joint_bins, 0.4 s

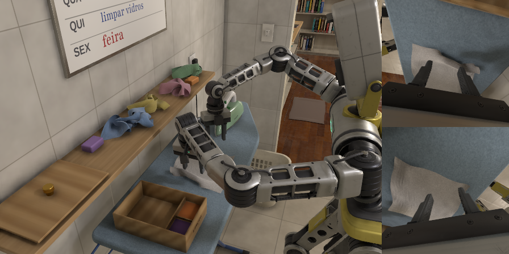R joints 113 21 -125 77 -56 71 96, 511 -118 968, -6 8 -99, -80 -59 0, 56. L joints 83 25 -76 72 -90 90 -49, 535 96 969, -2 -22 -98, 100 -9 0, 56. Torso joints 406. Base. Camera 236 941 1653, 30 -81 -50, -94 -33 -2

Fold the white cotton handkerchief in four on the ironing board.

123 119 123 117 136 116 180 129 124 124 127 129 124 119 144 130 128 128 128 128
